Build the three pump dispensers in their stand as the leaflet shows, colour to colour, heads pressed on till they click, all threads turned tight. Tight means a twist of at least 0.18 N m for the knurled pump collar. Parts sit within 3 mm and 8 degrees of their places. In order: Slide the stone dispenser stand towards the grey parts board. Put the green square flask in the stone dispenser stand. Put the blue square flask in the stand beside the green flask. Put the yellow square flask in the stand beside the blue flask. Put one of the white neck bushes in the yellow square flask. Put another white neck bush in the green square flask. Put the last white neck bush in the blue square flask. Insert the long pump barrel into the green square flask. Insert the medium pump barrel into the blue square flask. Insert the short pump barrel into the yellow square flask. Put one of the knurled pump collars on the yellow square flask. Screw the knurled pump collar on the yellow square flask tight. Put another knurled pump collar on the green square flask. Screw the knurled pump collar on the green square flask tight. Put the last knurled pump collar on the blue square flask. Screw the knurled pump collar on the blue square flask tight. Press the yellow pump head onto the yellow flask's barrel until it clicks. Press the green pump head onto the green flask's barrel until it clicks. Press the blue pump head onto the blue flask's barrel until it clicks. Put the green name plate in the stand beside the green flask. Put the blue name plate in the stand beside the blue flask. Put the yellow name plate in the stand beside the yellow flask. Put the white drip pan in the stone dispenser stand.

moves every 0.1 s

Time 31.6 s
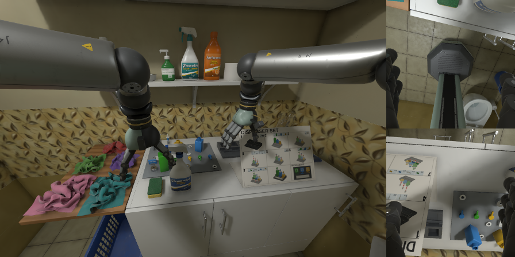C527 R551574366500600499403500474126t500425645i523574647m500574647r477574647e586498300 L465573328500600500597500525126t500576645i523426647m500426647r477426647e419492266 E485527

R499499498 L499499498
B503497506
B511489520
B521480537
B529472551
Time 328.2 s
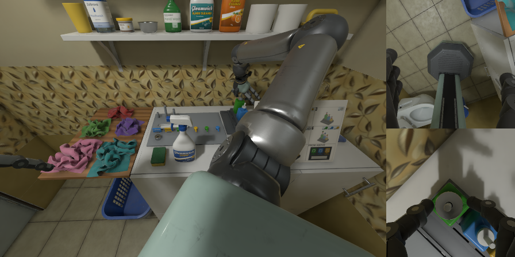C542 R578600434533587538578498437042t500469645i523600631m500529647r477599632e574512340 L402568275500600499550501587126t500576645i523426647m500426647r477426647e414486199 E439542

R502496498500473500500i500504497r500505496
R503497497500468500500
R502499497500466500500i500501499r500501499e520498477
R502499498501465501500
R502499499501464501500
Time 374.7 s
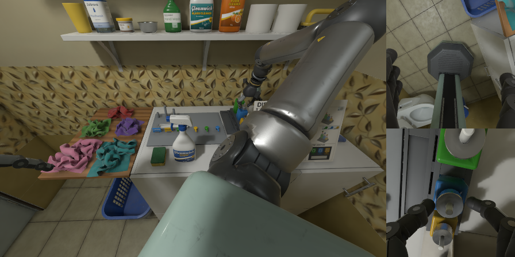C542 R579605416497598518596498529040t500470645i523600631m500528646r477602629e579505330 L402568275500600499550500587126t500576645i523426647m500426647r477426647e413486199 E439542

hold
Rt500505500m500496500
Rt500505500m500496500
Rt500501500m500499500
Rt500504499i500501499m500494499r500498502
Rt500507498i500498502m500489497r500494505
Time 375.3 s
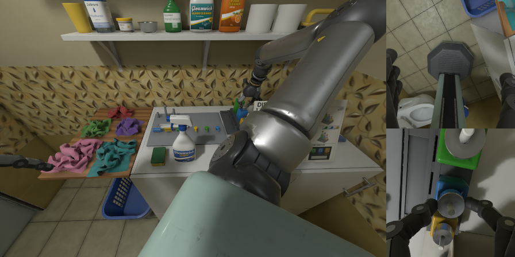C542 R579605416497598518596498529032t500475645i523599632m500524647r477602630e579505330 L402568275500600499550500587126t500576645i523426647m500426647r477426647e413486199 E439542

R500499499500502500500t500508497i500495504m500487496
R500500499500514500500t500510497i500493505m500486496r500494505
R500500499499529500500i500493505r500494505
R500500498499540500500i500493505r500493505e502511507
R500500499500546500500i500493504r500493505
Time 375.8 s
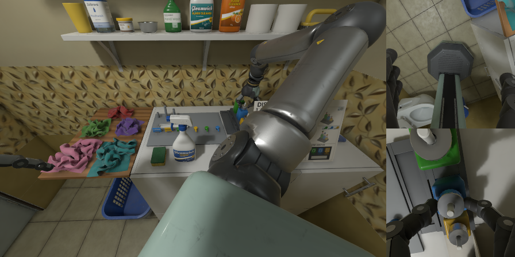C542 R579605416504599517600498491030t500476645i523591638m500523646r477593637e579508332 L402568275500600499550500587126t500576645i523426647m500426647r477426647e414486199 E439542

R500500499500549500500i500494504r500493504
R500500499500548500500r500493504
R500500499500543500500i500496502
R501500499500535500500i500498501r500494503
R501500498500521500500
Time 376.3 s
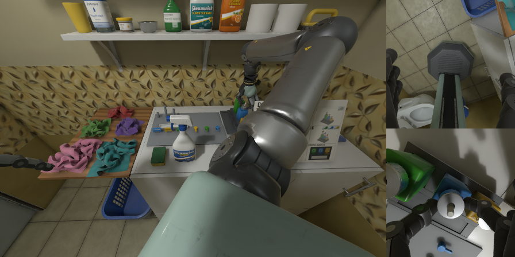C542 R579605416515598508558498418030t500476645i523583643m500523646r477582643e577513338 L402568275500600499550500587126t500576645i523426647m500426647r477426647e414486199 E439542

R501500498i500498501r500496502
Ri500498501r500496502
hold
Rt500507498m500490497
Rt500502499i500501500m500497499r500501499
Rt500499500m500501500r500502499
hold
Rt500499500m500501500
Rt500499500m500501500
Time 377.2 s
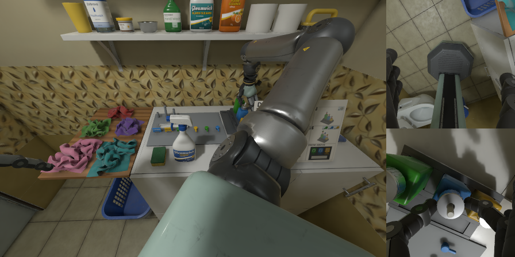C542 R579605416516598508556498417034t500474645i523583644m500525646r477580644e577513339 L402568275500600499550500587126t500576645i523426647m500426647r477426647e414486199 E439542

Rt500497500m500503500
Rt500496500
Rt500497500
Rt500499500
R500498499500498500500t500499500i500506496r500509495
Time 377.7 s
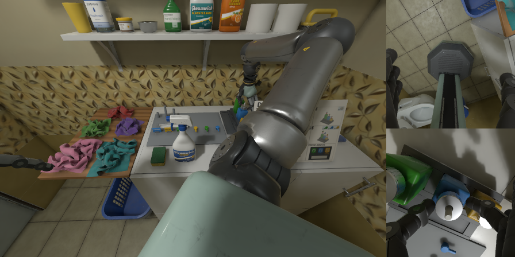C542 R579605416516598508556498417039t500471645i523583644m500528646r477581644e577514339 L402568275500600499550500587126t500576645i523426647m500426647r477426647e414486199 E439542

R500498498500485500500i500513491r500514492
R501497498500471500500i500513491m500501500r500514492
R502497497500461500500i500509493r500512491e507493488
R501498498501454500500i500508493r500508494
R501499498501452500500i500507494r500507494
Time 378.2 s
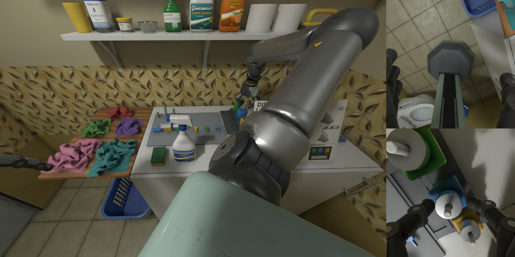C542 R579605416508598516595497469041t500470645i523598632m500528646r477597634e579510333 L402568275500600499550500587126t500576645i523426647m500426647r477426647e414486199 E439542

R501499498500453500500r500506495
R501499499500457500500
R501498499500465500500r500502498
R500499498500480500500
R500499498501493501500
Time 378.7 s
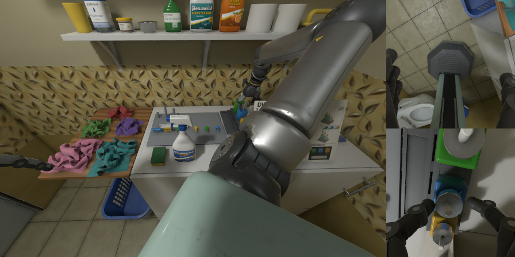C542 R579605416498599517596497529041t500470645i523602629m500529646r477601631e578505331 L402568275500600499550500587126t500576645i523426647m500426647r477426647e414486199 E439542

Rr500502498
R501498499500500500500
hold
hold
Rt500502500m500499500r500502498
Rt500505500m500495500
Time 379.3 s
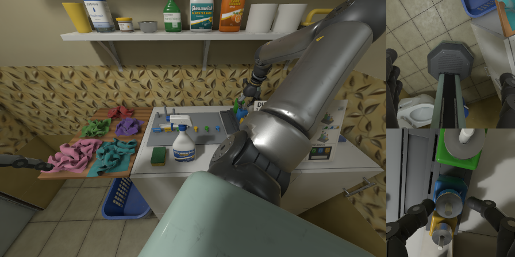C542 R579605416497599517595498530041t500470645i523602629m500528646r477601631e578505331 L402568275500600499550500587126t500576645i523426647m500426647r477426647e414486199 E439542

hold
Rt500505500m500496500
Rt500505500m500496500
Rt500499500m500499500
Rt500502499i500499501m500495499r500502498
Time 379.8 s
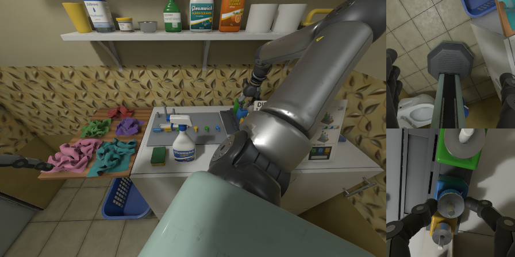C542 R579605416497599517595498530032t500474645i523603629m500524647r477600632e578505331 L402568275500600499550500587126t500576645i523426647m500426647r477426647e414486199 E439542

Rt500506498i500495504m500490497r500499500
R500499498500503500500t500509497i500494505m500487496r500496503
R500500498500515500500i500494505r500494505
R500501498501529500500t500509498i500494505r500495504e506509502
R499500498501540500500i500494505r500497502
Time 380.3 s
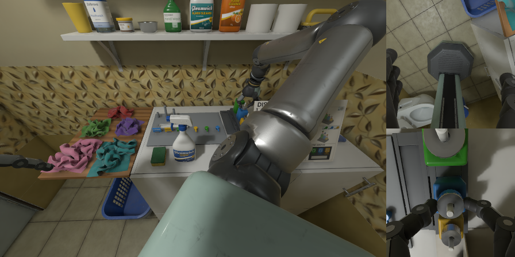C542 R579605416503598518600498499029t500476644i523595636m500522646r477592638e580507331 L402568275500600499550500587126t500576645i523426647m500426647r477426647e414486199 E439542

R499500498500546501500i500493505r500497502
R500500499499549500500i500494504
R500500499499549500500r500497502
R499500498500542500500i500496502
R500500498500535500500i500496502
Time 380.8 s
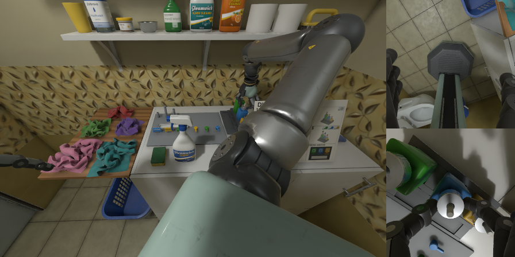C542 R579605416515598510565498424029t500476645i523587641m500522646r477588641e578512336 L402568275500600499550501587126t500576645i523426647m500426647r477426647e414486199 E439542

R501500498500521500500i500496502
Ri500495502
hold
Ri500495502
Rt500506498m500491497
Rt500502499i500501500m500497499
Rt500499500m500501500
Ri500502499
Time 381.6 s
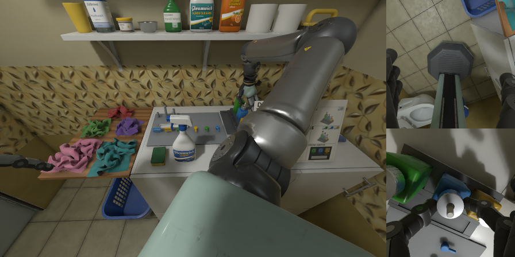C542 R579605416516598508556498417032t500474645i523581644m500524646r477587641e577513338 L402568275500600499550500587126t500576645i523426647m500426647r477426647e414486199 E439542

Rt500499500m500501500
Rt500499500m500501500
Rt500497500m500503500
R500499499t500496500m500503500
Rt500497500
Rt500499500
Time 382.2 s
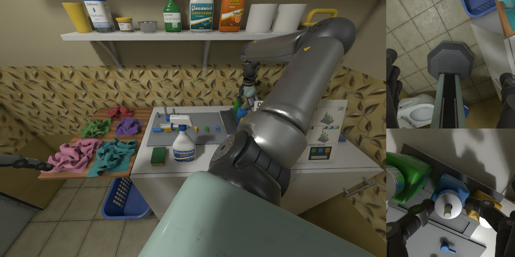C542 R579605416516598508556498417039t500470645i523582643m500527646r477587641e577513339 L402568275500600499550500587126t500576645i523426647m500426647r477426647e414486199 E439542

R500499498500498500500i500503499r500502499
R501498498500486500500i500511494m500501500r500508494e503500497
R501497499500472500500i500515491r500511492
R501497499501460500500i500513491
R501497499501453500500i500509493r500506495
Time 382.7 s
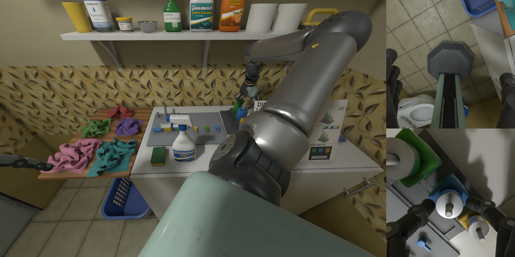C542 R578605416510598514587498452040t500470645i523597634m500528646r477597634e579511335 L402568275500600499550500587126t500576645i523426647m500426647r477426647e414486199 E439542

R501498498500451500500m500501500r500504496
R501499498500452500500r500505495
R501499499501457500500i500504497e502496495
R501499499501465500500r500504497
R501499499500480500500i500504496
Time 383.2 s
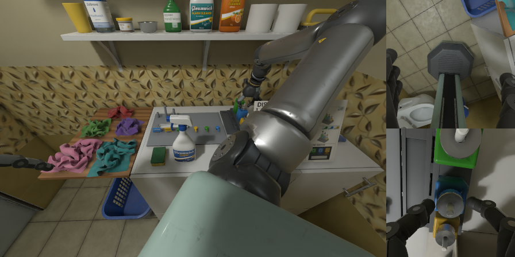C542 R579605416498598518596497527040t500470645i523600632m500528646r477603629e580506330 L402568275500600499550501587126t500576645i523426647m500426647r477426647e413486199 E439542

Ri500503497
hold
hold
Rt500501500m500499500
Rt500505500m500496500
hold
